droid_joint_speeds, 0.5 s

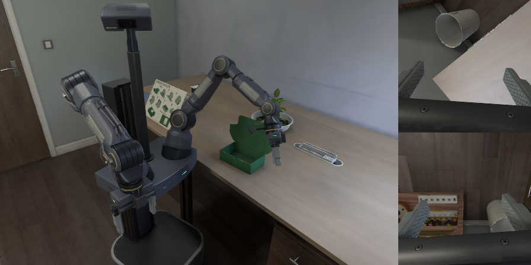R joints 14 5 -6 100 -20 69 -4, 376 -392 264, 0 0 -100, 17 99 0, 100. L joints 10 28 12 89 -3 39 24, 586 178 241, 40 -38 -84, -33 79 -51, 110. Torso joints 481. Base. Camera 860 -732 848, -53 71 -46, 80 60 0

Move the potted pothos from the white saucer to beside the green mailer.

[0.00, 0.00, 0.00, 0.00, 0.00, 0.01, 0.00, 0.09, 0.82, -0.30, 0.18, 0.25, 0.38, -0.66, 0.02, 0.00, -0.002, 0.000, 0.000, 0.000]
